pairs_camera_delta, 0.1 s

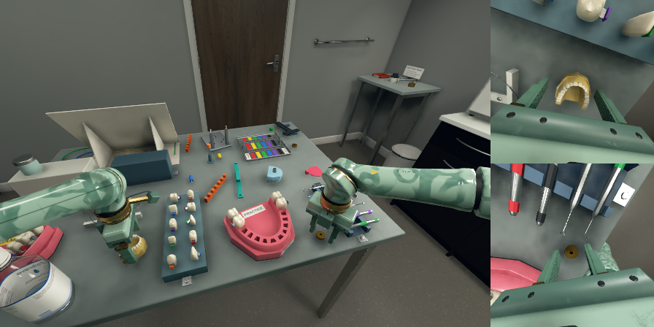R 221 200 570, 0 80 59, 77 38 -51, 45. L -303 214 539, -1 79 61, 32 58 -75, 88. Base. Head 3 37. Camera 524, 0 -80 -60

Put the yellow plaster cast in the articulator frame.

R: position x=-1 y=-1 z=+0 rotation rx=+0.0 ry=+0.1 rz=-0.1 | L: position x=+0 y=+3 z=+0 rotation rx=-0.5 ry=+0.1 rz=+0.1 | base forward=+0 left=+0 turn_left=+0.0
